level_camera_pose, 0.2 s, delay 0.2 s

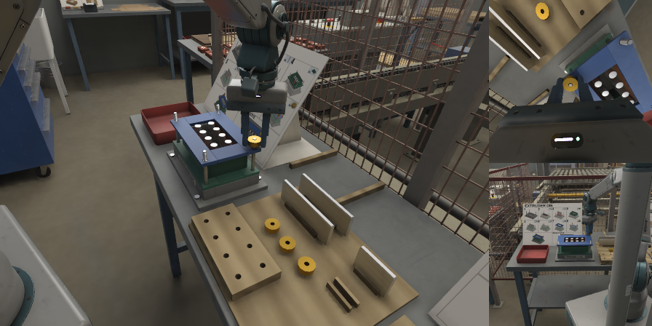R 31 309 528, 0 100 0, -99 0 11, 27. Base. Camera 427, 2 57 82, 100 -3 0
R508577382500600500401500511027 B500500500

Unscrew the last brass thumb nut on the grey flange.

R508577382499600499437499422018
